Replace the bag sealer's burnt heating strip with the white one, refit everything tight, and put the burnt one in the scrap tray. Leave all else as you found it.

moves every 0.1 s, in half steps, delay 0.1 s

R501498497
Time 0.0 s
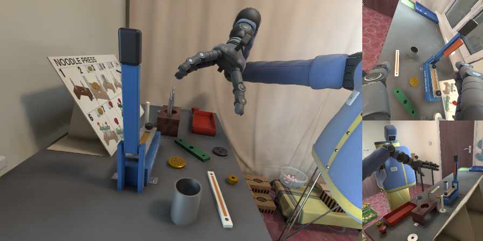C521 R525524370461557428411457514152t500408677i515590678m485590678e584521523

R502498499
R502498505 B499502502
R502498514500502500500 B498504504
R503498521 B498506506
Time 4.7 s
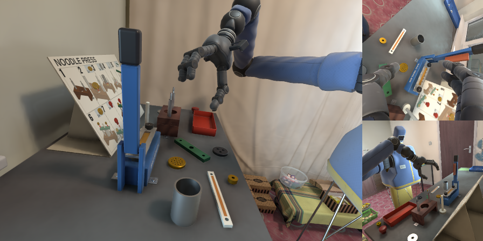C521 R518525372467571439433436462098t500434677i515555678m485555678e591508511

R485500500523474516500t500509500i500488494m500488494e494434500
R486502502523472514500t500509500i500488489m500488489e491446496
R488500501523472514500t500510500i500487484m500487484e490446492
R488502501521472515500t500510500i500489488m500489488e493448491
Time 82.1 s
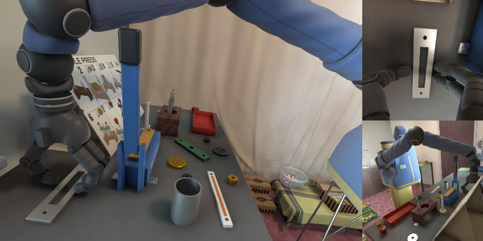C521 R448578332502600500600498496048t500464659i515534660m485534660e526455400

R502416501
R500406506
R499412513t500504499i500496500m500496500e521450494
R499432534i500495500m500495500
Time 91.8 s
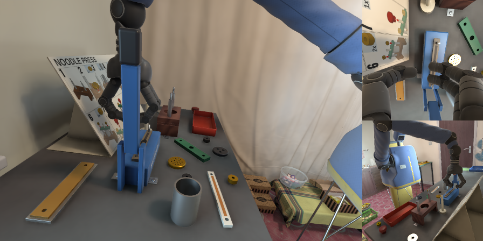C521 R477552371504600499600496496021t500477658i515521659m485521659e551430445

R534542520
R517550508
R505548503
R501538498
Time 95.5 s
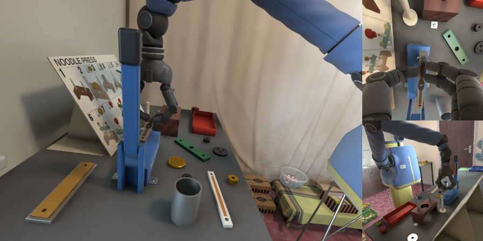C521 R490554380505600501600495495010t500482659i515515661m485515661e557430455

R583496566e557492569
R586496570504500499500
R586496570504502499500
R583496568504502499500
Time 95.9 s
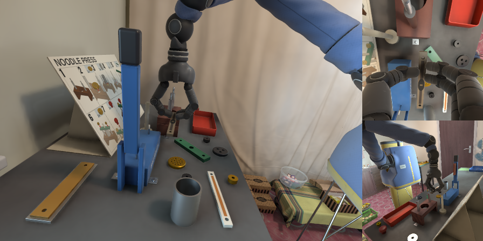C521 R505554393504600502600496495010t500482659i515515661m485515661e567428466

R581498575503502497500e568500566
R576498581505502496500e571500563
R566496588e574506565
R555496595504502499500e576510564
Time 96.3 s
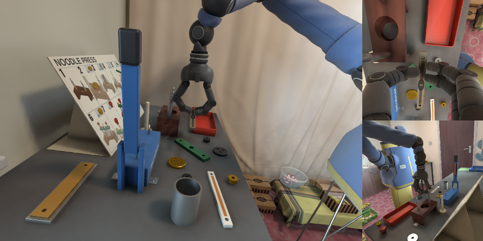C521 R523554413505600504600496493010t500482659i515515661m485515661e586428485

R544496600504502499500e575512560
R538498601506502498500e574516556
R533496605e573520553
R533496605506500498500e574522550
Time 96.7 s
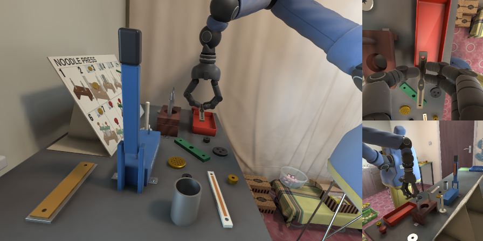C521 R532554435505600507600496492010t500482659i515515661m485515661e603431497

R531496604506502498500e571522547
R529502598e566526542
R524516580e549528534
R518532557504500499500
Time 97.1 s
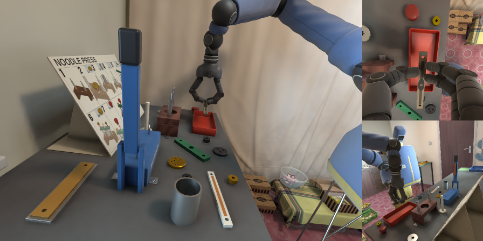C521 R538556455505600508599495491010t500482659i515515661m485515661e618436506

R509534531
R503528512
R502514501
hold
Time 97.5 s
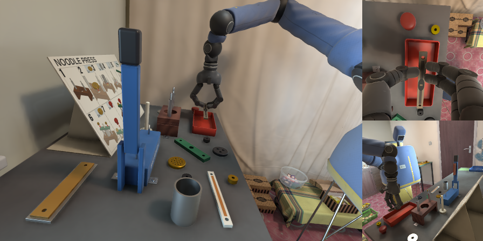C521 R539563460506599509599495491010t500482659i515515661m485515661e618440508

hold
hold
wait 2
R501496496
R499496496
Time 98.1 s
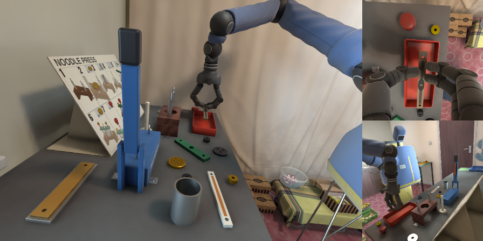C521 R539562460506599510599495491010t500482659i515515661m485515661e618440508

hold
hold
hold
R499504498504500505500
R495514497507500511500
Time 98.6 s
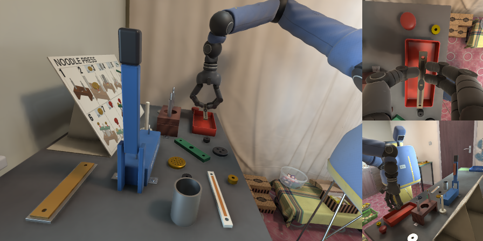C521 R539563460505599510599495491010t500482659i515515661m485515661e618440508

R491524496508498514500
R489528497511498518500
R491526498511498516500
R493520498508498512500e497512505
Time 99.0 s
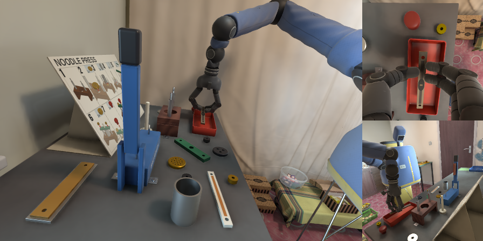C521 R536568460495598517599506492010t500482659i515515661m485515661e616443509

R498518499e497510503
R499516498t500505497i500495497m500495497
R499510498t500502499i500498499m500498499
Rt500499500i500501500m500501500
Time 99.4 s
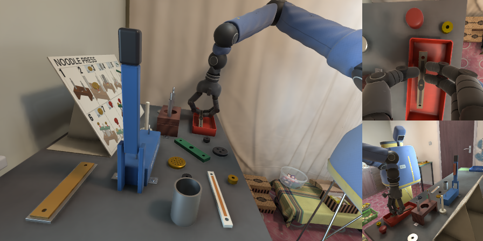C521 R535573460491598519599510493010t500482659i515515660m485515661e615444509

Rt500498500i500503500m500503500
Rt500496500i500504500m500504500
R501496498i500505500m500505500
hold
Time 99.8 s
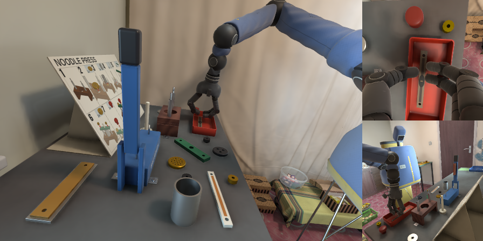C521 R535573460491598519599510493016t500479659i515518660m485518661e615444509

hold
hold
hold
R501478498
R501462496t500498500i500502500m500502500
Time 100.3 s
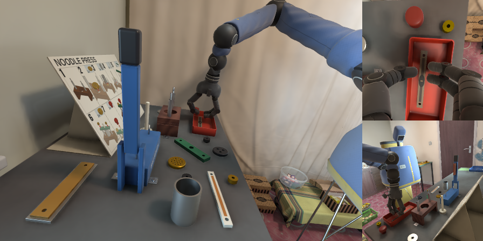C521 R535573460491598519599510493020t500478659i515520661m485520661e616443509

R501462481
R502474462
R500486432498498499500e462478473
R497496407495496497500e442476462
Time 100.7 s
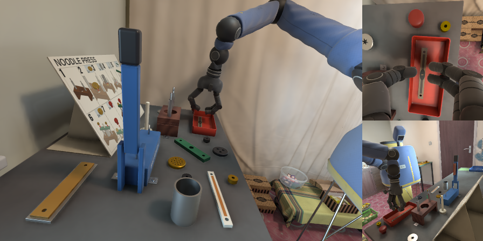C521 R535566455491598519599511493023t500476659i515522661m485522661e613439506

R497500393495496495500m500500499e428480456
R500502386495496495500e423484453
R500502386495496495500e424486450
R500502386495496495500e423490447
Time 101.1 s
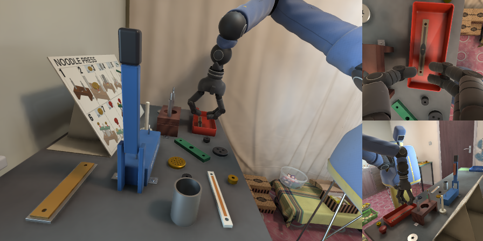C521 R535567432493599515600507495024t500476659i515522661m485522660e596433494

R499502384493496496500e427492446
R499502384493496496500e428494443
R499502384493496496500e430496441
R500502386493496496500e431500438
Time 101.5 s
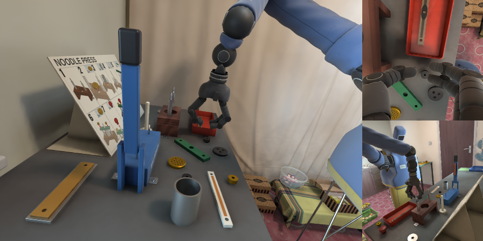C521 R535568408496599512600504498024t500476659i515522661m485522660e579430480

R498502387493498496500e432502436
R497502385493498496500e434504433
R499502384493496496500e435508431
R499502384493496498500e439508430
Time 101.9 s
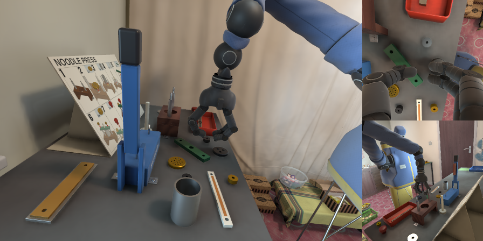C521 R534569384499600508600501500024t500476659i515522661m485522660e564429464

R498502387493496496500e441512429
R498502387495496495500e443514429
R498502387493496496500e449514427
R501504390493496498500
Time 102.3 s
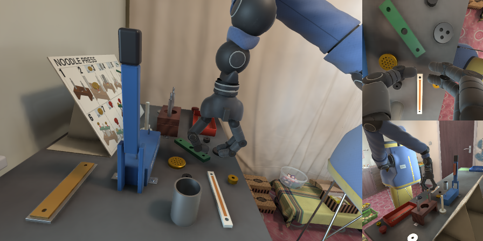C521 R534569363502600505600498503024t500476659i515522661m485522660e554430450

R500500402495496497500
R499500419495498497500
R499500442
R501500460496498499500
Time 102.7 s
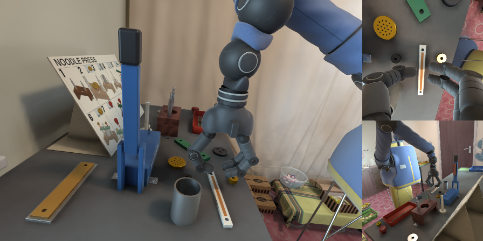C521 R533570341504600501600496505024t500476659i515522661m485522660e544433433

R502500479
hold
R499498498
hold
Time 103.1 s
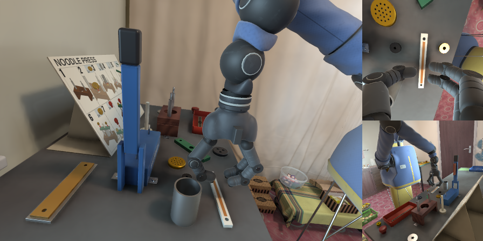C521 R534570337505600500600495506024t500476659i515522661m485522660e543434432

R501500498
R503512497e495506495
R503524497
R503534497
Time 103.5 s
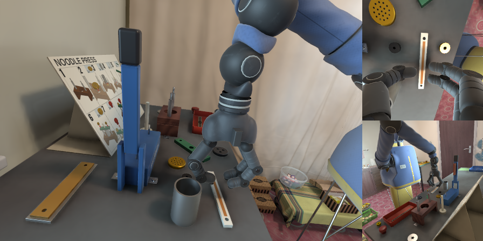C521 R534573337505600500600495506024t500476659i515522661m485522660e542435431

R503536497
R503528497
R501518498
R501510498
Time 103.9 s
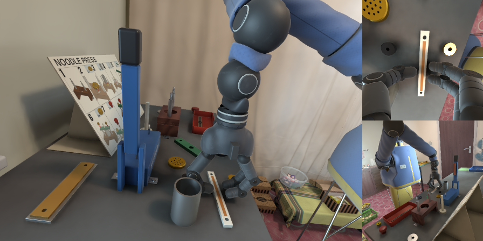C521 R534579336505600500600495506024t500476659i515522661m485522660e539440430

hold
hold
Rt500505499i500495499m500496500
Ri500494499m500495500
Rt500505500
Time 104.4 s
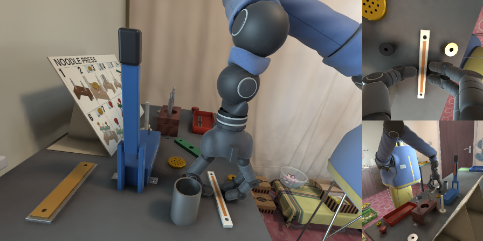C521 R534580336505600500600495506020t500478659i515520660m485520660e539440430

Rt500503500i500495500m500495500
Rt500503500i500495500m500495500
Rt500503500m500495500
Rt500499500i500499500m500500501
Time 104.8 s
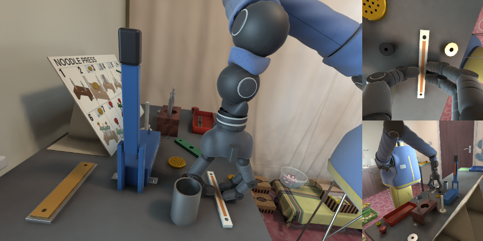C521 R534580336505600500600495506011t500482659i515515660m485515660e539440430

Rt500502498i500498499m500499499
Rt500505496i500496497m500497497
Rt500507496i500495497m500495497
hold
Rt500508496i500493497m500494497
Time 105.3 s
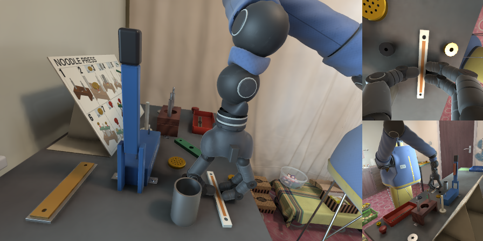C521 R534580336505600500600495506011t500482659i515515660m485515660e539440430

hold
hold
R502494499
R502490499
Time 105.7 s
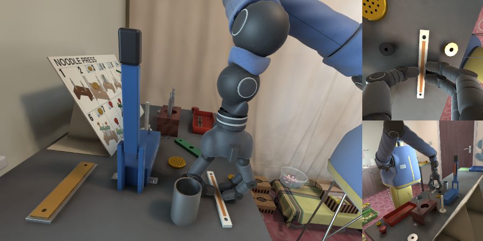C521 R534580336505600500600495506011t500482659i515515660m485515660e539440430

R501484498
R501478498
R501468498
R499456498e520468505
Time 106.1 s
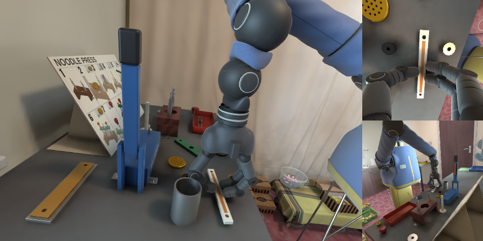C521 R534576336505600500600495506011t500482659i515515660m485515660e541437431

R499434498
R498414501
R491416511
R477430521
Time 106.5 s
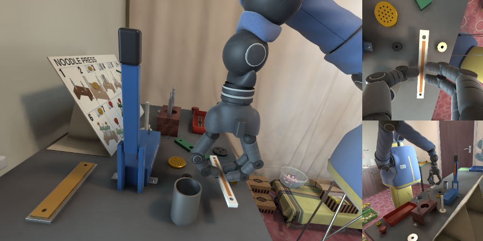C521 R534562337504600500600496506011t500482659i515515660m485515660e548427435

R457456539502502499500e530478533
R439476556502504499500e525492537
R426492564502506499500e517504541
R418496564500506500500e510510537
